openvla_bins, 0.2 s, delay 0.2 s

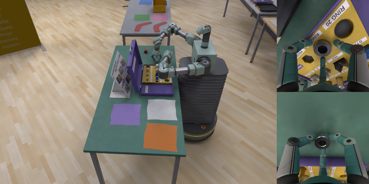R 208 -354 2417, 3 75 66, 83 35 -44, 38, tips 0 -28 146, 22 13 146, -23 13 146. L 293 -177 2179, 4 75 66, -33 63 -70, 65, tips 0 41 147, 35 -20 146, -35 -20 146. Base. Camera 1354, -4 -75 -66

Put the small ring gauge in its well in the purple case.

128 109 108 128 128 128 41 128 128 128 128 128 128 128 128 128 127 114 108 128 128 130 78 128 124 128 124 130 127 132 130 127 128 128 128
